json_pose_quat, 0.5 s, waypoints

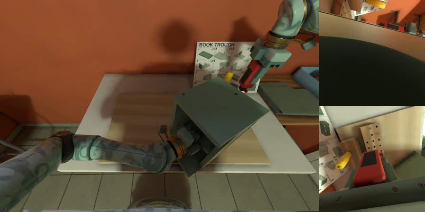R 540 -356 271, 1 1 -100, -100 1 -1, 42. L 364 -170 181, 50 -87 0, -1 0 100, 15. Base. Head 0 50. Camera 148 0 557, 64 0 -77, 0 -100 0
{"right": {"position": [0.540, -0.356, 0.271], "rotation": [0.007, -0.702, 0.712, -0.002], "gripper": 0.042}, "left": {"position": [0.364, -0.170, 0.181], "rotation": [0.684, 0.682, 0.181, 0.185], "gripper": 0.015}, "base": [0.000, 0.000, 0.000], "head": [0.003, 0.872]}

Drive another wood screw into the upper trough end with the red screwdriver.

{"right": {"position": [0.496, -0.394, 0.235], "rotation": [0.005, -0.702, 0.712, 0.000], "gripper": 0.032}, "left": {"position": [0.363, -0.170, 0.176], "rotation": [0.684, 0.682, 0.179, 0.189], "gripper": 0.000}}
